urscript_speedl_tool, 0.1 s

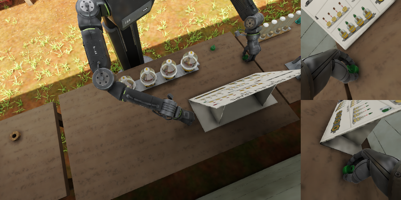R 118 827 227, 0 100 0, 99 0 -11, 22, tips 12 19 105, 20 53 106, 5 53 106, -8 34 55, -18 33 50. L 497 828 589, 0 100 0, -32 0 95, 22, tips 13 -21 104, 20 -55 105, 5 -55 105, -9 -33 55, -18 -33 49. Base. Camera 841, -8 92 38, 100 8 0

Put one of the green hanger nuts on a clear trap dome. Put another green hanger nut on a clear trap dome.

speedl(in_tool([-0.004, -0.001, -0.013, 0.00, 0.00, 0.00]), a=5) # right
rq_move(234) # right
set_thumb([0.000, 0.000, 0.000]) # right
set_index([0.000, 0.000, 0.000]) # right
set_middle([0.000, 0.000, 0.000]) # right
set_ring([0.000, 0.000, 0.000]) # right
set_little([0.000, 0.000, 0.000]) # right
speedl(in_tool([0.000, -0.002, -0.007, 0.00, 0.00, 0.00]), a=5) # left
rq_move(234) # left
set_thumb([0.000, 0.000, 0.000]) # left
set_index([0.001, 0.012, -0.003]) # left
set_middle([0.000, 0.000, 0.000]) # left
set_ring([0.000, 0.000, 0.000]) # left
set_little([0.000, 0.000, 0.000]) # left
set_base([0.000, 0.000, 0.00])
